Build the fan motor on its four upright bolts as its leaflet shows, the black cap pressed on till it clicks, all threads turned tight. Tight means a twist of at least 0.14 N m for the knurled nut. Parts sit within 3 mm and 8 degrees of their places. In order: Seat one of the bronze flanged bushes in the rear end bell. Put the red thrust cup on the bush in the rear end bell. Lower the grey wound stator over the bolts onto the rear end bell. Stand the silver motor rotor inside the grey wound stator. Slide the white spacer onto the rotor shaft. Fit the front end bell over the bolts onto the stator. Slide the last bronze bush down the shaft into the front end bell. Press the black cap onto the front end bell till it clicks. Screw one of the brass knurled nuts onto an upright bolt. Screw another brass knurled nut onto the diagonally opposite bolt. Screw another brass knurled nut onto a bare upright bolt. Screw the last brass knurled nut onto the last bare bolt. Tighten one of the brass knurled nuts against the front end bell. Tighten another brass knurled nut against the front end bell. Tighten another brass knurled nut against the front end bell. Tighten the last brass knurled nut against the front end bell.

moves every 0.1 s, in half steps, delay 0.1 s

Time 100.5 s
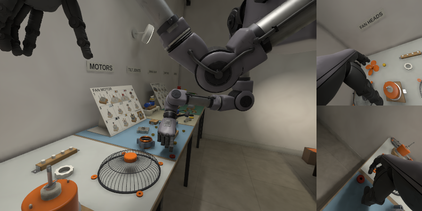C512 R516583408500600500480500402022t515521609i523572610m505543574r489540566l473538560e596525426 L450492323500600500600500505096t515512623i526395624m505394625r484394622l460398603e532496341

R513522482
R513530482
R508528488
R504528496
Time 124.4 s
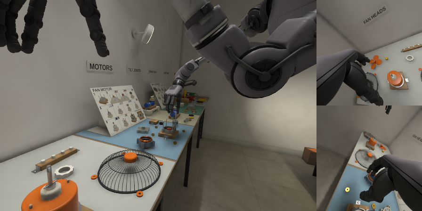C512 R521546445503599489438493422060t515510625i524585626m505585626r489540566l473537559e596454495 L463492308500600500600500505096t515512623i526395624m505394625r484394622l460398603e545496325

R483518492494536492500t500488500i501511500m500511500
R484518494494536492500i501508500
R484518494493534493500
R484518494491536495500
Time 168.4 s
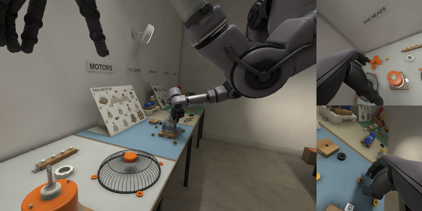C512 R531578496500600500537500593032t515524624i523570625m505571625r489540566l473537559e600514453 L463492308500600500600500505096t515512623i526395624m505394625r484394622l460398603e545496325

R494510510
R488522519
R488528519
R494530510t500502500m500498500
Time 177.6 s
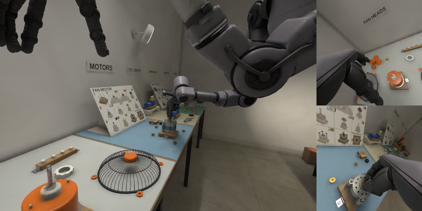C512 R518560467496600503485496599010t515534624i521559626m505559626r489540566l473538559e606521436 L463492308500600500600500505096t515512623i526395624m505394625r484394622l460398603e545496325

R500508500t500501500i500499500m500499499r500500501l500500501
R501514499r500500501
R503518497t500498501m500501501r500500501l500500501
R505524497t500504499i500499500m500498500r500500498l500500498
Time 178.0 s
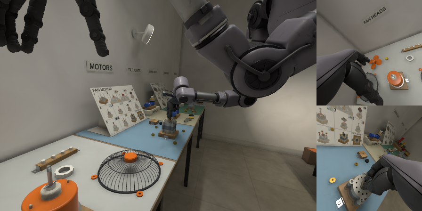C512 R518560467496600503485496599003t516537624i521555625m505556624r489540566l473538560e606521436 L463492308500600500600500505096t515512623i526395624m505394625r484394622l460398603e545496325

R507528495r500500497
R508532494t500503499r500500497l500500497
R509536492t500502499i500501500m500500501r500500497
R511538491t500501500r500500497l500500498
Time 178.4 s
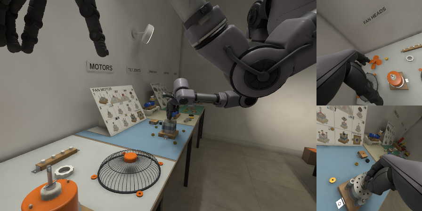C512 R518562467495600504485495599001t516538623i521554624m505554623r489540563l473538557e606521435 L463492309500600500600500505096t515512623i526395624m505394625r484394622l460398603e545496325

Rt499500500i500502501r500501498
R512536489t500502500
Rt500504499i500501501m500500501r500501499l500501499
Rr500501499
Rt500503499m500501501r500500498l500501498
Rt500502500r500500499l500500499
hold
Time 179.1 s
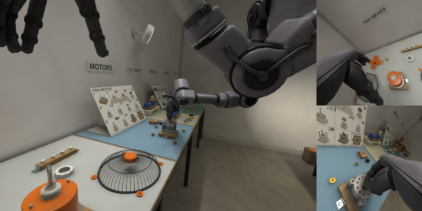C512 R518562467495600505485495599001t516538623i521553624m505553623r488541559l473539554e607522434 L462492309500600500600500505096t515512623i526395624m505394625r484394622l460398603e545496325

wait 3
Ri500501501
R509530492t499500500m500501501r500500501l500500501
R508518494i500502501
R505504497t499500500i500501501
R501492499t500501500i500499500m500499500r500500499l500500499
R500478500t501500500i500499499m500499499r500500499l500500499
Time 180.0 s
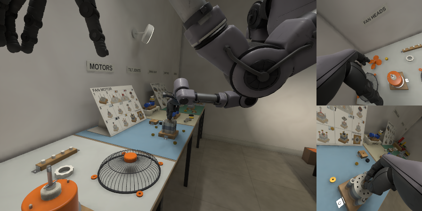C512 R518562467495600504485496599002t515538623i521555624m505555624r488541560l473539555e606522435 L463492308500600500600500505096t515512623i526395624m505394625r484394622l460398603e545496325

R497462503t501499500i500500499m500500499
R499456501
R500458500t500499500i500502500m500502500
R500470500t500495500i500505500m500505500
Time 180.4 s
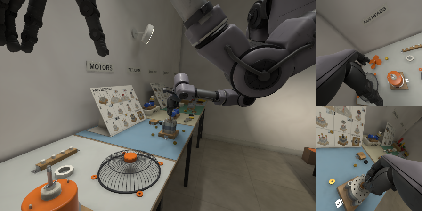C512 R518555467496600503485496599003t516537624i521555624m505555623r488541559l473539554e605521438 L463492308500600500600500505096t515512623i526395624m505394625r484394622l460398603e544496325

R500486500t499493500i501508501m500508501r500499503l500499503
Rt499493500i501508501m500507501r500499505l500499504
Rm500505501r500499505l500499504
Rt500498501m500503501r500500504l500500503
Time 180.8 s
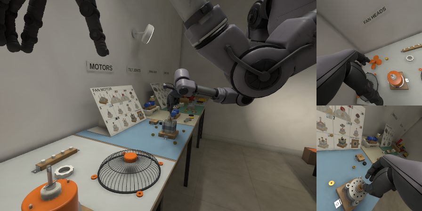C512 R518551467496600503485496599017t515531624i522562625m505562624r489540562l473538556e605520439 L463492308500600500600500505096t515512623i526395624m505394625r484394622l460398603e545496325

R499494504r500500502
R498482511
R495482533500502500500t500497500i500504500m500503500
R491498561499506499500t500493500i501507501m500507501
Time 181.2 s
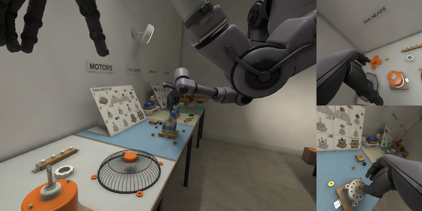C512 R518549468496600503485497599021t515529625i522565625m505565625r489540565l473538559e604520441 L463492308500600500600500505096t515512623i526395624m505394625r484394622l460398603e545496325

R486518582499508499500t500490500i501510501m500510501
R485536589499510499500t500492500m500508500
R486550584499510499500
R488558580499508499500
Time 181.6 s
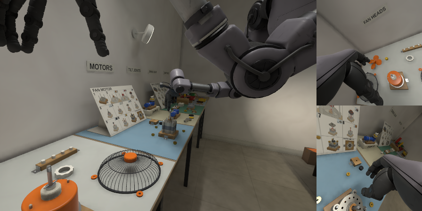C512 R516552484497600502491498600040t515520625i523574626m505575626r489540566l473538559e602512455 L463492308500600500600500505096t515512623i526395624m505394625r484394622l460398603e545496325

R487564577499508499500
R487566577499508499500
R489562573501506499500
R488558570501506499500
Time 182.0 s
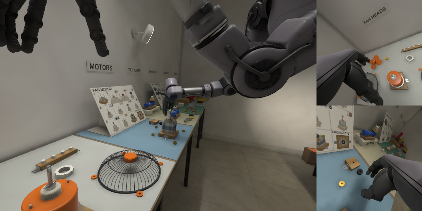C512 R513566501499600500497500600043t515518625i523575626m505576625r489540566l473538559e595510459 L463492308500600500600500505096t515512623i526395624m505394625r484394622l460398603e545496325

R491550559500506500500
R492538542500504500500
R496526523
R496512507
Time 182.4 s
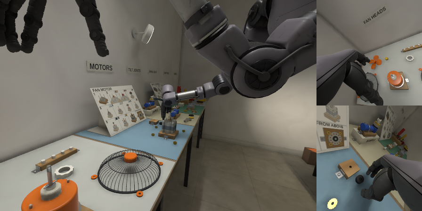C512 R511576514500600499502501600043t515518625i523575626m505576625r489540566l473538559e585510458 L463492308500600500600500505096t515512623i526395624m505394625r484394622l460398603e545496325

hold
R501500499
R501500499500502500500
hold
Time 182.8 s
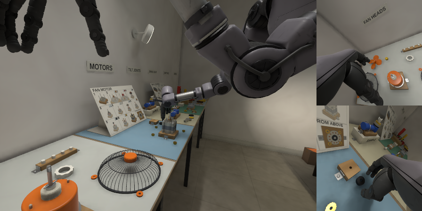C512 R511578515500600500501500600043t515518625i523575626m505576625r489540566l473538559e584510457 L463492308500600500600500505096t515512623i526395624m505394625r484394622l460398603e545496325

hold
hold
R492512509
R483524517
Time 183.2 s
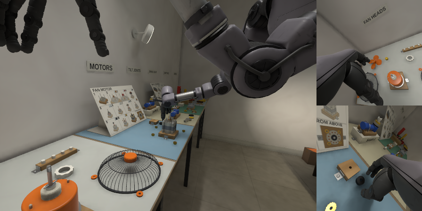C512 R511578515500600500502500600043t515518625i523575626m505576625r489540566l473538559e584510457 L463492308500600500600500505096t515512623i526395624m505394625r484394622l460398603e545496325

R481530515
R489530509t500503500i500497500m500498500
R496530504m500499500
R499526501t500508499i500496499m500497499
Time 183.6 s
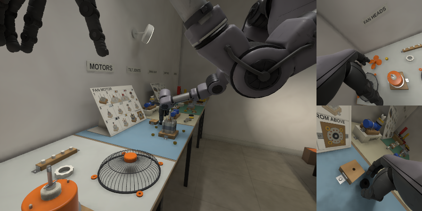C512 R508584518500600499502501600042t515519625i523575626m505576625r489540566l473538559e575510454 L463492308500600500600500505096t515512623i526395624m505394625r484394622l460398603e545496325

R500516500t500501500i500499500m500499500
Rm500498500
R500500500i500501500
Rt500501500i500498500
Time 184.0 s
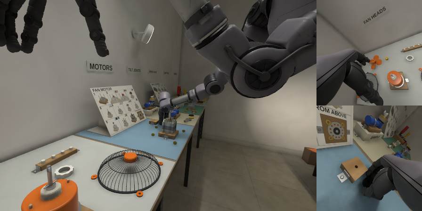C512 R508587518500600500502500600036t515522624i523572626m505573625r489540566l473538559e572510452 L463492308500600500600500505096t515512623i526395624m505394625r484394622l460398603e545496325

Rt500505500i499494500m500496500
Rm500496500
Rt500505500i499494500m500496500
Rt500504500i499494500m500496500
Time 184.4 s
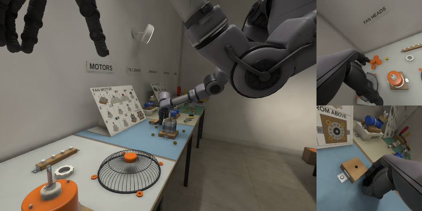C512 R508587518500600500502500600027t515526624i522567626m505569625r489540566l473538559e572510452 L463492308500600500600500505096t515512623i526395624m505394625r484394622l460398603e545496325

Rt500499500i500498500m500496501
Rm500495500
Rt501506498i500495498m500499499
Rt501515497i499492498m500498498r500500498l500500498
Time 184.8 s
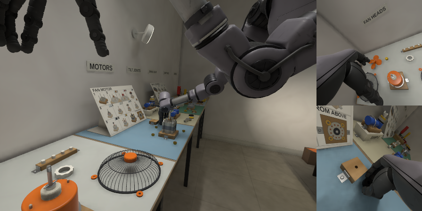C512 R507587518500600500502500600026t515524625i522565626m505566626r489540566l473538559e572510452 L463492308500600500600500505096t515512623i526395624m505394625r484394622l460398603e545496325

Rt501516496m500498498r500500497
Rt501514497i499492498m500496499l500500497
Rm500495498r500500497
Ri499491497m500494498r500500497l500500498
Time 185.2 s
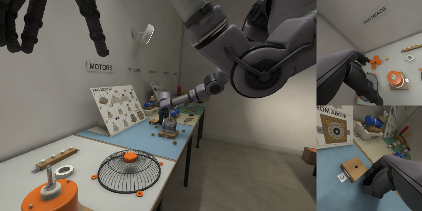C512 R508587518500600500502500600023t515528624i522564626m505567625r489540563l473538557e572510452 L463492308500600500600500505096t515512623i526395624m505394625r484394622l460398603e545496325

Rl500500498
Rt502514496r500501497l500500498
R500496500l500501498
R501482499t502515496r500501497l500501498
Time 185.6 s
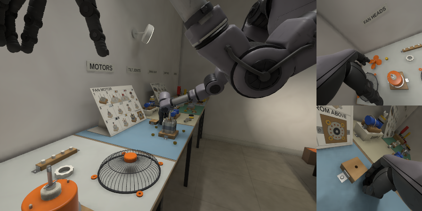C512 R507587518500600500502500600023t514528624i522564625m505567625r488541559l473538554e572510452 L463492308500600500600500505096t515512623i526395624m505394625r484394622l460398603e545496325

R503466494500498500500i499491497m500494498l500501498
R507452477500490500500t502515496r500501498l500501498
R513444455500480500500t502516496
R521440438500474500500t502517495i499490497m500493497r500501499l500501499
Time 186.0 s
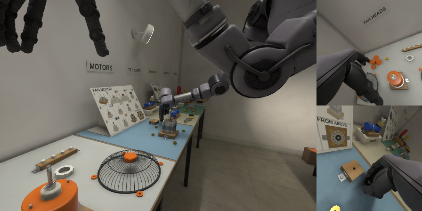C512 R508579515500600500497500600022t515528624i522564625m505567625r488542556l472539552e580510455 L463492308500600500600500505096t515512623i526395624m505394625r484394622l460398603e545496325

R522436431500472500500
R520434427499472499500
R520436429499472499500
R521436428499470499500
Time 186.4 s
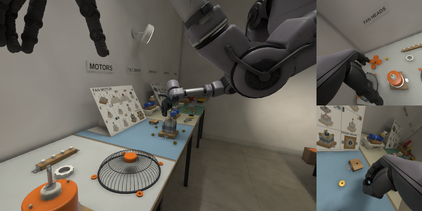C512 R512567502500600501480499598022t515528624i522563625m505566624r488543556l472540551e598509461 L463492308500600500600500505096t515512623i526395624m505394625r484394622l460398603e545496325

R521438428499470499500
R522444421499468499500
R524456419499468499500
R522470418497468500500
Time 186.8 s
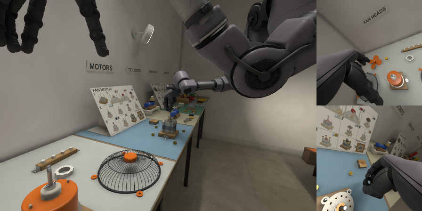C512 R517553486500600501458499591022t515528624i522563625m505566624r488543556l472540551e610503467 L463492308500600500600500505096t515512623i526395624m505394625r484394622l460398603e545496325

R520484427497470500500
R514496445500476500500
R509502463500484500500
R505502480
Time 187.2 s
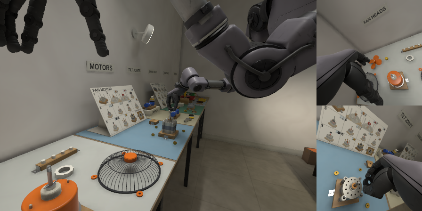C512 R522549470500600501439499579022t515528624i522563625m505566624r488543556l472540551e618504463 L463492308500600500600500505096t515512623i526395624m505394625r484394622l460398603e545496325

hold
hold
hold
R490506496
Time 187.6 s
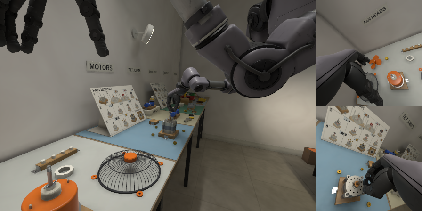C512 R522549468500600501438499578022t515528624i522563625m505566624r488543556l472540551e619505461 L463492308500600500600500505096t515512623i526395624m505394625r484394622l460398603e545496325

R480510493499500501500
R480512493
R487514496
R493514499
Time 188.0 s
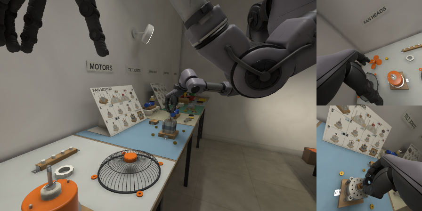C512 R519551467499600500438500578022t515528624i522563625m505566624r488543556l472540551e617509457 L463492308500600500600500505096t515512623i526395624m505394625r484394622l460398603e545496325

R499516499
R500520500
R500526500
R500530500t503517495m500494498
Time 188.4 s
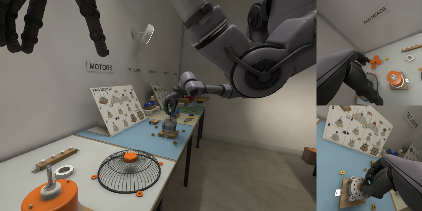C512 R518555467499600500438500578022t515528624i522563625m505566624r488543556l472540551e616512453 L463492308500600500600500505096t515512623i526395624m505394625r484394622l460398603e545496325

R500532500
R500532500
R500530500
R500518500
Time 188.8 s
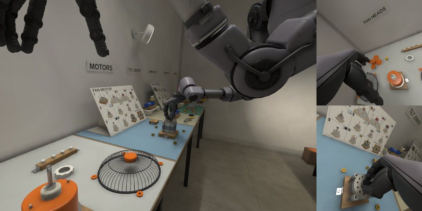C512 R518562467499600500438500578022t515528624i522564625m505566624r488543556l472540551e616514449 L463492308500600500600500505096t515512623i526395624m505394625r484394622l460398603e545496325

hold
hold
Rt503522493i499487496m500491497
Rt504536485i498480493m500484494r500500501l500500501
R501506499t506544477i498475490m500479491
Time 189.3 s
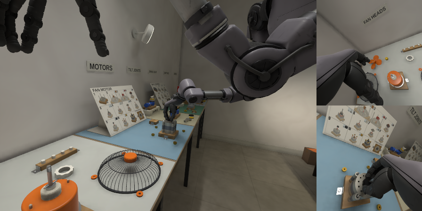C512 R518564467499600500438500578022t515528624i522564625m505566624r488543556l472540551e617515448 L463492308500600500600500505096t515512623i526395624m505394625r484394622l460398603e545496325

R503512497t506545476i498475489m500479490
R505516497i498475489l500500499
R507522495m500478490r500500499
R508526497
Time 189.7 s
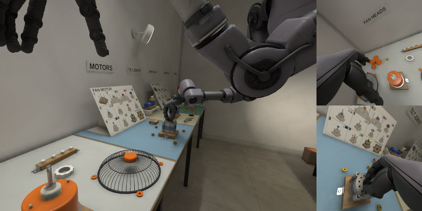C512 R518564467498600500437499578020t514529624i522562625m505566624r488543557l472540552e617515447 L463492308500600500600500505096t515512623i526395624m505394625r484394622l460398603e545496325

R510528495
R511528497
hold
hold
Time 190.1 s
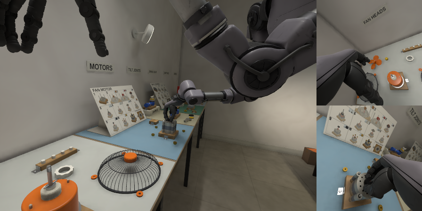C512 R518565466498600501437498578019t514530624i522561625m505567624r488543556l472540551e617515446 L463492308500600500600500505096t515512623i526395624m505394625r484394622l460398603e545496325

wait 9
R510524498
R508518500
R507510501
R503502503
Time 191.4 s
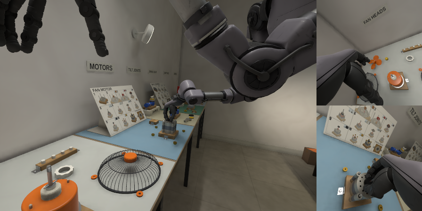C512 R518565466498600500437499578019t514530624i522561625m505567624r488543556l472540551e617515446 L463492308500600500600500505096t515512623i526395624m505394625r484394622l460398603e545496325

R502496504
hold
hold
hold
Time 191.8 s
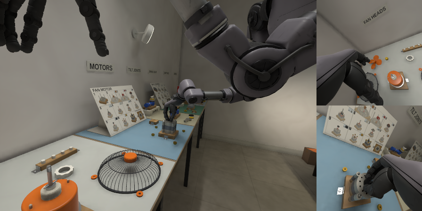C512 R518564466499600500438500578019t514530624i522561625m505567625r488543556l472540551e616515447 L463492308500600500600500505096t515512623i526395624m505394625r484394622l460398603e545496325

R501502501
R501504501t505535484i499482493m500482492
R500504503t501513496i499494498m500494498
Rt500499500i500501500m500500501
R501504501m500501500
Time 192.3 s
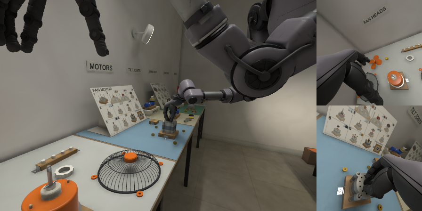C512 R518565467499600500438499578021t514529624i522562625m505567625r488543556l472540551e616515447 L463492308500600500600500505096t515512623i526395624m505394625r484394622l460398603e545496325

Rm500501500
Rt500501500i500501500m500501500
Rt500499500i500503500m500503500
Rt501494500i501508500m500507500r500499503l500499502
Rt501492500i501510500m500508500r500498506l500499504
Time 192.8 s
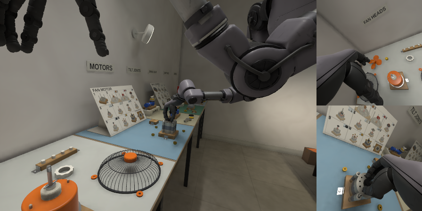C512 R518565467499600500438499578025t514527624i522564625m505569625r488543556l472540551e616515447 L463492308500600500600500505096t515512623i526395624m505394625r484394622l460398603e545496325

Ri501507500m500504500r500497507l500499504
R500498500i500502500r500499506l500499505
R500486500t501500500r500500504l500499504
R499470501t500502500r500500503l500499504
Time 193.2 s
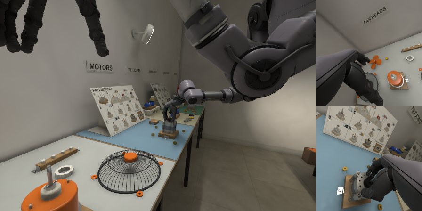C512 R518565467499600500438500578040t515519624i523574625m505575625r489540562l473539555e616515447 L463492308500600500600500505096t515512623i526395624m505394625r484394622l460398603e545496325

R499454501m500499500
R500446500m500498500
R500452500m500497500
R500466500
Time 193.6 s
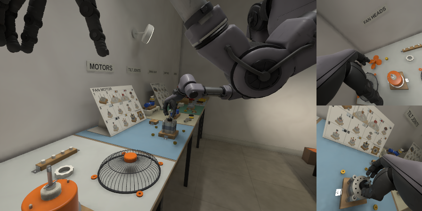C512 R518556467499600500438499578038t515521624i523573625m505574625r489540566l473538559e616512452 L463492308500600500600500505096t515512623i526395624m505394625r484394622l460398603e545496325

R500484500
R500494500
hold
hold
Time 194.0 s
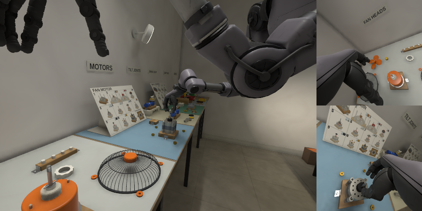C512 R518551467499600500438499578037t515521624i523573625m505572625r489540566l473538559e616510456 L463492308500600500600500505096t515512623i526395624m505394625r484394622l460398603e545496325

R496498507500492500500t500501500i500499500m500498500
R492496515500484500500t500502500m500499500
R488496522500474500500t501512498i500494499m500494498r500500498l500500499
R485498526500468500500t500502500i500498500m500499500r500500501l500500501
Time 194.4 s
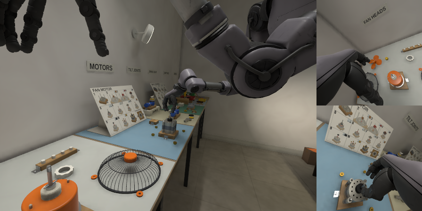C512 R517551468499600500433500575035t515522624i523572625m505571625r489540566l473538559e616507460 L463492308500600500600500505096t515512623i526395624m505394625r484394622l460398603e545496325

R485500529500464500500t501507498i500496499m500496499r500500499l500500499
R485506532500462500500t500495501i500502501m500502501r500500501l500500501
R485512532500462500500
R483516531500462500500
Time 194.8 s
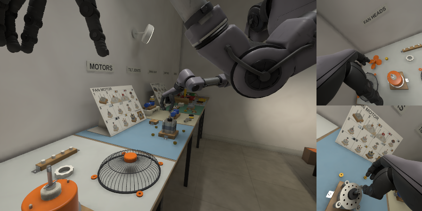C512 R514551473500600500418500557025t516528623i522568625m505568624r489540565l473538559e616493475 L463492308500600500600500505096t515512623i526395624m505394625r484394622l460398603e545496325

R482520532499462501500
R482524532499462501500
R483530531500462500500
R483534531501462501500
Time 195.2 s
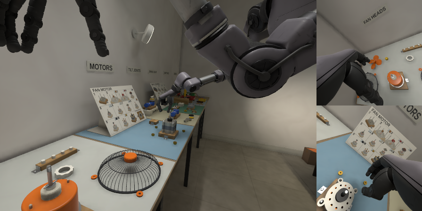C512 R511555481500600500405500532032t515523624i523571626m505570625r489540566l473538560e613484482 L463492308500600500600500505096t515512623i526395624m505394625r484394622l460398603e545496325

R483536534500462500500
R485536532500462500500
R483536531500462500500
R483538531503462500500
